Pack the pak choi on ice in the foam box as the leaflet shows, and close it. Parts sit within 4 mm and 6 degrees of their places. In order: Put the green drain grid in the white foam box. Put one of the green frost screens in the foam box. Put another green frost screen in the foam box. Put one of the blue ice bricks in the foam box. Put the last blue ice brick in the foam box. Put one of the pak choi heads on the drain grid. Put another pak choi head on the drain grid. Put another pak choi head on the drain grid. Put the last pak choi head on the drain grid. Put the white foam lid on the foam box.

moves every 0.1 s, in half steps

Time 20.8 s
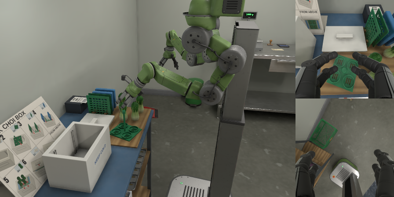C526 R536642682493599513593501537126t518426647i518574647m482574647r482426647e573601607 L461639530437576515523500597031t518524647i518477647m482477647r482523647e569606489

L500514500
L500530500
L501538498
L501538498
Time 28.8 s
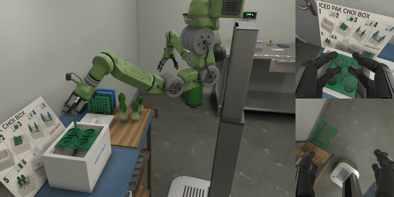C526 R536642682493599513593501537126t518426647i518574647m482574647r482426647e573601607 L417611459436577493489500599031t518524647i518477647m482485645r482514644e522596488

hold
L504502499
L511502497
L513504498
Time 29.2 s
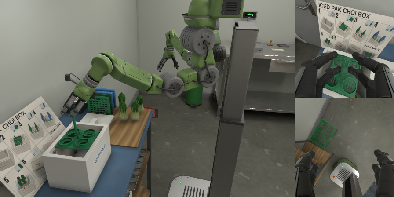C526 R536642682493599514593501537126t518426647i518574647m482574647r482426647e573601607 L416612459436577493489500599031t518524647i518477647m482485645r482514644e522596488

L511502499
hold
hold
hold
L503506499
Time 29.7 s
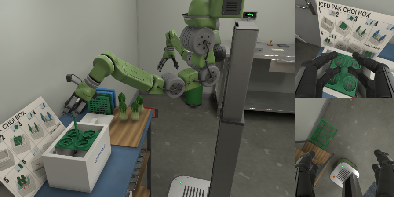C526 R536642682493599513593501537126t518426647i518574647m482574647r482426647e573601607 L417613459436577493489500599031t518524647i518477647m482485645r482514644e523596488

L505514497
L505526497
L504538499
L504562499
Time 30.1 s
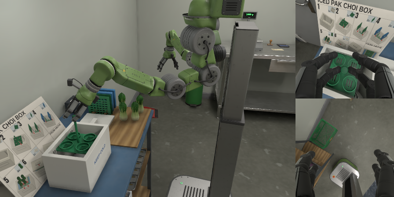C526 R536641682493599513593501537126t518426647i518574647m482574647r482426647e573601607 L418618459436577493489500599031t518524647i518477647m482485645r482514644e525599488

L504582499
L504592499
L503590499
L503582499
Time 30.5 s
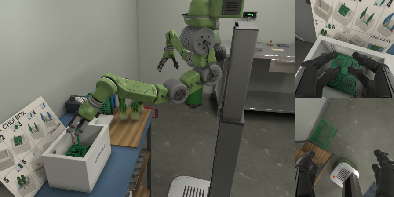C526 R536642682493599513593501537126t518426647i518574647m482574647r482426647e573601607 L418636458437577493489500599031t518524647i518477647m482485645r482514644e528605490

L502568501
L504546501
L504526501
L503512499
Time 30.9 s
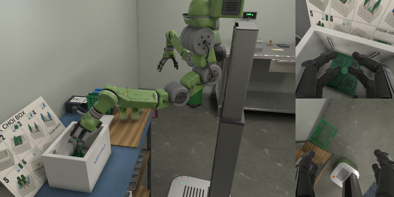C526 R536641682493599514593501537126t518426647i518574647m482574647r482426647e573601607 L418647459436577493489500599031t518524647i518477647m482485645r482514644e530609490

L503506499
hold
hold
Lm500495499r500505499
hold
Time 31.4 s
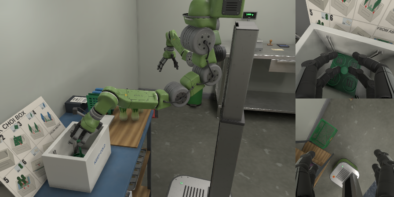C526 R536642682493599513593501537126t518426647i518574647m482574647r482426647e573601607 L418648459436577493489500599031t518524647i518477647m482485644r482515644e530609490

hold
L502500501m500493500r500507500
Lm500493502r500507502
Lm500496502r500505502
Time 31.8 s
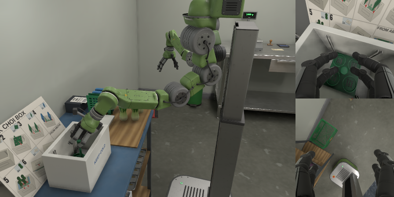C526 R536642682493599513593501537126t518426647i518574647m482574647r482426647e573601607 L418649459436577493489500599031t518524647i518477647m482477644r482522644e530609490

Lr500502502
L501498498m500500501
Lm500500501r500500501
hold
hold
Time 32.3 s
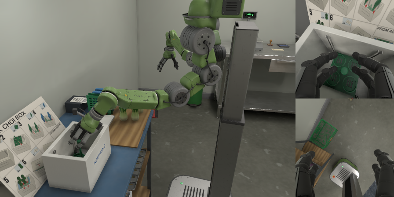C526 R536642682493599513593501537126t518426647i518574647m482574647r482426647e573601607 L418648459436577493489500599031t518524647i518477647m482475646r482525646e530609490

L503484499m500501500r500499500
L502466501
L504452501
L504450508502500501500
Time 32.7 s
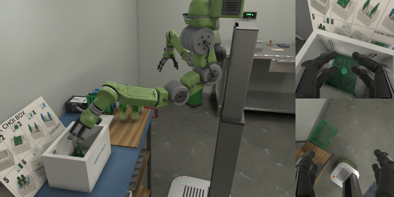C526 R536642682493599514593501537126t518426647i518574647m482574647r482426647e573601607 L418641459436577492489500599031t518524647i518477647m482476646r482524646e529607490

L501454530502502501500
L500464557504504499500
L500476584505506497500
L500484603505508497500
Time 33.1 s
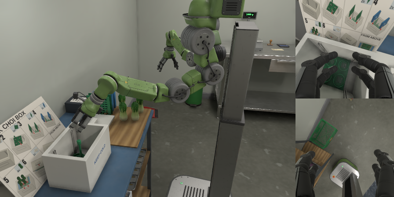C526 R536641682494599514593501537126t518426647i518574647m482574647r482426647e573601607 L418635472437577496492498600031t518524647i518477647m482476646r482524646e530605492

L500490611506510500500
L500492611506510500500
L500494611507508498500
L500498609507508498500
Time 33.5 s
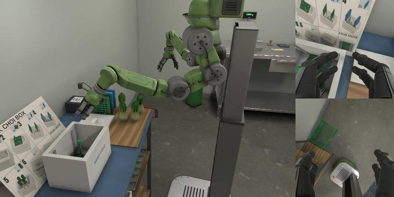C526 R536642682493599513593501537126t518426647i518574647m482574647r482426647e573601607 L417634496437578503498494600031t518524647i518477647m482476646r482524646e531604497

L500500609507510498500
L500500609507510498500
L500500611507508498500
L500502609507508498500
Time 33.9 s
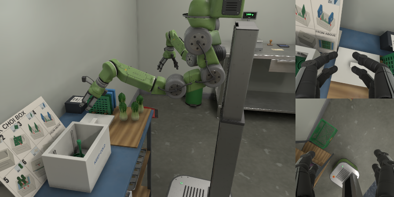C526 R536642682493599514593501537126t518426647i518574647m482574647r482426647e573601607 L417634520439578510503490599031t518524647i518477647m482476646r482524646e530603501

L498502609506510500500
L498504609506510500500
L500504609509508499500
L500506609509508499500
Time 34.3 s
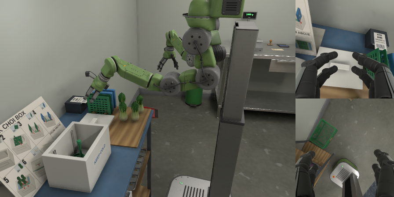C526 R536642682493599513593501537126t518426647i518574647m482574647r482426647e573601607 L417635543440578517509485599031t518524647i518477647m482476646r482524646e526602506

L500506609507510498500
L501508608506510500500
L500508603506508500500
L501508595507508498500
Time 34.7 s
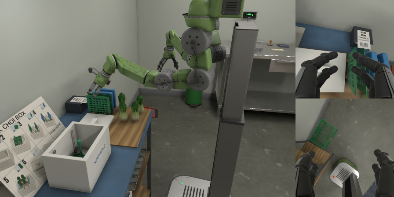C526 R536642682493599513593501537126t518426647i518574647m482574647r482426647e573601607 L416637566442578524515482597031t518524647i518477647m482476646r482524646e520601513

L499506573
L501504549504504499500
L503502524
L503500505502502501500
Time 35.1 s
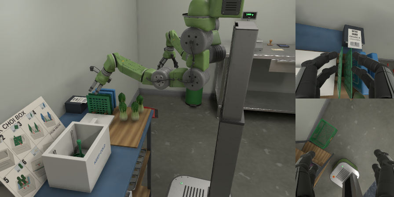C526 R536642682493599513593501537126t518426647i518574647m482574647r482426647e573601607 L416639575443578526517480596031t518524647i518477647m482476646r482524646e517600518

hold
hold
hold
hold
L499498496
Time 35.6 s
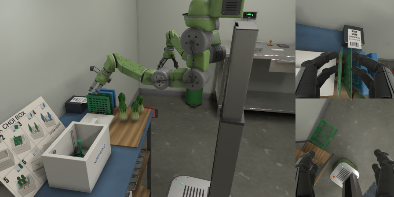C526 R536642682493599513593501537126t518426647i518574647m482574647r482426647e573601607 L416638575443578527517479596031t518524647i518477647m482476646r482524646e517600518

hold
hold
hold
L501504496t500495500i500505500m500505500r500495500
L501510496m500510500r500490500
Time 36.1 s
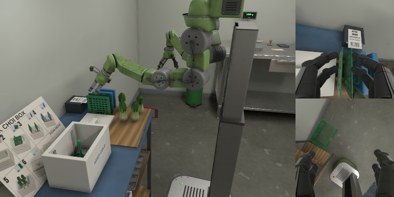C526 R536642682493599513593501537126t518426647i518574647m482574647r482426647e573601607 L416639575443578527517479596027t518521647i518479647m482478646r482522646e517600518

L503514497t500495500i500505500m500504500r500494500
L503512497497502501500t500495500i500505500m500505500r500496500
L504512495t500495500i500505500m500503500r500497500
L503512497t500496498i500505498m500506498r500494498
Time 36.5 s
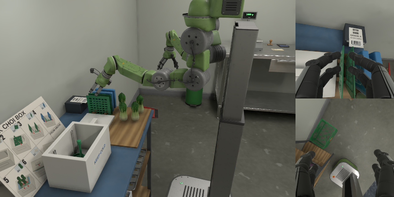C526 R536642682493599513593501537126t518426647i518574647m482574647r482426647e573601607 L416642574443578527518481596015t518515647i518484647m482485646r482515646e517601518

L503518497t500498500i500502500m500501500r500499500
L503524497t500497499i500505499m500505499r500496499
L501530496t500492497i500511496m500511496r500490496
L501530498t500499500i500501500m500501500r500499500
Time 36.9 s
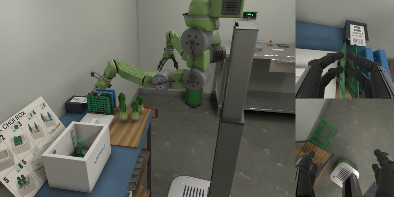C526 R536642682493599513593501537126t518426647i518574647m482574647r482426647e573601607 L416647574443578527518480596001t518509644i518492644m482492644r482509644e518602517

L501516498t500503502i500496502m500496502r500504502
Lm500493503r500506503
hold
Lt500501500m500499500r500501500
hold
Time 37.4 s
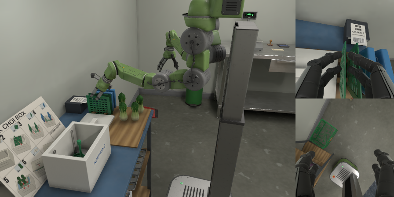C526 R536642682493599513593501537126t518426647i518574647m482574647r482426647e573601607 L416649574443578527518480596012t518514647i518486647m482486647r482514646e518603517

hold
Lt500495500i500505500m500505500r500495500
Lr500496500
Lt500495500i500506500m500505500r500496500
Lt500495500i500506500m500505500r500495500
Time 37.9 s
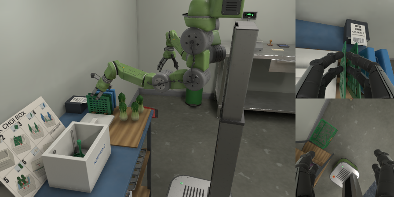C526 R536642682493599513593501537126t518426647i518574647m482574647r482426647e573601607 L416649574443578527518480596002t518509647i518491647m482490647r482510646e518603517

Lt500495500i500505500m500505500
Lm500502500r500495500
Lt500497498i500506497m500506497r500495497
L501492498m500505497r500495497
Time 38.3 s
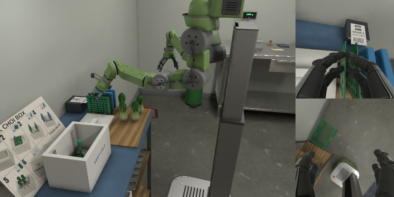C526 R536642682493599513593501537126t518426647i518574647m482574647r482426647e573601607 L416649574443578527518480596000t518506647i518493648m482492647r482508647e518603517

L501480496
L501462496
L503448490
L502432482
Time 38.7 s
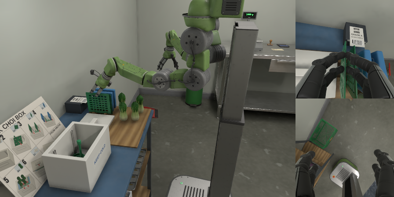C526 R536642682493599513593501537126t518426647i518574647m482574647r482426647e573601607 L416642574443578527518480596000t518507646i518494647m482492646r482508646e518601517

L501424465498498499500
L500422449
L501428433496496499500
L500434416496494499500i500504498
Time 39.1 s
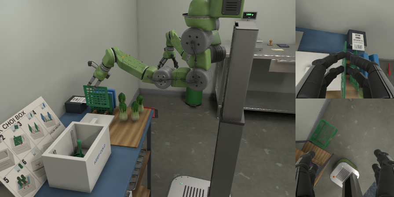C526 R536642682493599513593501537126t518426647i518574647m482574647r482426647e573601607 L416627564443578525517482597000t518507646i518494647m482492646r482508646e518597514

L501440406496494501500t500498499
L500448401496496501500
L500454397496494501500
L500460395496494499500
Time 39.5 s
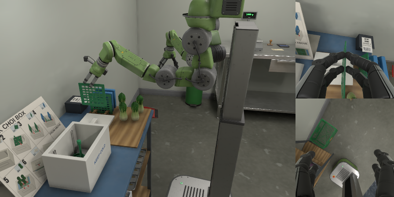C526 R536642682493599513593501537126t518426647i518574647m482574647r482426647e573601607 L416616544441578520513484598000t518507646i518494646m482492646r482508646e521594508

L500464395494494498500
L501466393494494500500
L499470392494494500500
L502474391494494500500
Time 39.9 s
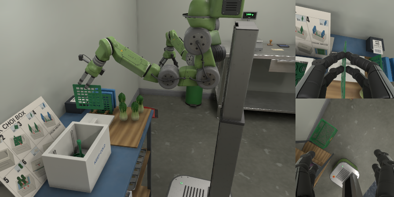C526 R536642682493599513593501537126t518426647i518574647m482574647r482426647e573601607 L416609522441579515509488599000t518507646i518494646m482492646r482508646e522592502

L502476391496494501500
L502476391496494501500
L500480391494492500500
L500482391494492500500
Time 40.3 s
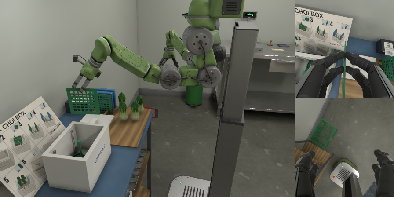C526 R536642682493599513593501537126t518426647i518574647m482574647r482426647e573601607 L415604499440579510505491599000t518507646i518494646m482492646r482508646e521590496

L500486391496494501500
L500488389496494501500
L502490389494494500500
L502494391494492500500
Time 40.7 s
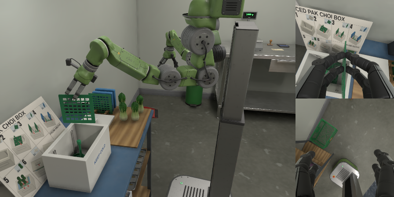C526 R536642682493599513593501537126t518426647i518574647m482574647r482426647e573601607 L415602476440580505501494600000t518507646i518494646m482492646r482508646e519588490

L502498391496492501500
L501502393496494501500
L501508399494494500500
L502512408494494500500
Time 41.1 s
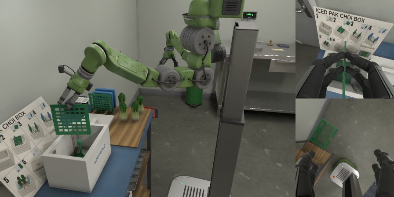C526 R536641682493599513593501537126t518426647i518574647m482574647r482426647e573601607 L415603454440580500497497600000t518507646i518494646m482492646r482508646e516586483

L502514423
L502512442497496501500
L502510463
L503506478
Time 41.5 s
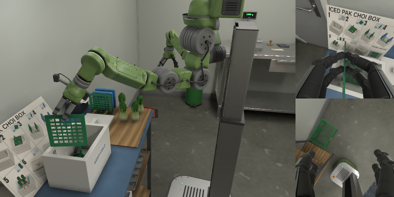C526 R536641682493599514593501537126t518426647i518574647m482574647r482426647e573601607 L415606441440580497494499600000t518507646i518494646m482492646r482508646e514586478

L503500490
hold
Li500503498
hold
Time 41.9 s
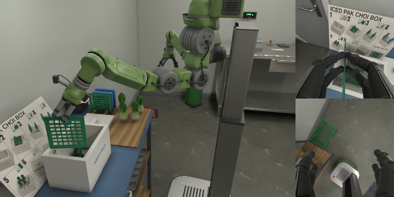C526 R536641682493599514593501537126t518426647i518574647m482574647r482426647e573601607 L415606440440580497494499600000t518507646i518494646m482492646r482508646e514586477

hold
hold
hold
L504498501
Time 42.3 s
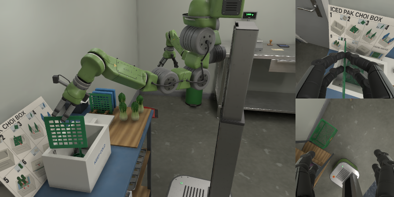C526 R536641682493599514593501537126t518426647i518574647m482574647r482426647e573601607 L415606440440580497494499600000t518507646i518494646m482492646r482508646e514586477

hold
hold
hold
hold
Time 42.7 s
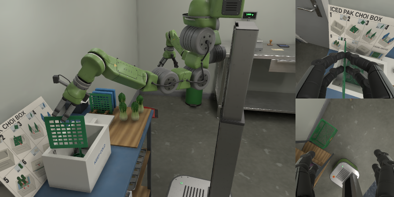C526 R536641682493599514593501537126t518426647i518574647m482574647r482426647e573601607 L415606440440580497494499600000t518507646i518494646m482492646r482508646e514587477

hold
L502504507498498499500
L501510511
L501514509500498500500t500498499
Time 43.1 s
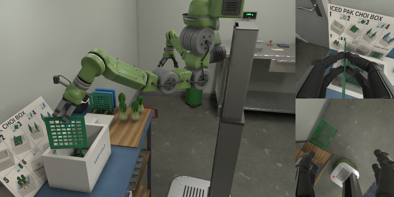C526 R536641682493599514593501537126t518426647i518574647m482574647r482426647e573601607 L415607441440580496493500600000t518507646i518494646m482492646r482508646e515587478

L503518503i500504498
L502514501500510500500
L502508501500522500500
L503502499499526502500e493504483
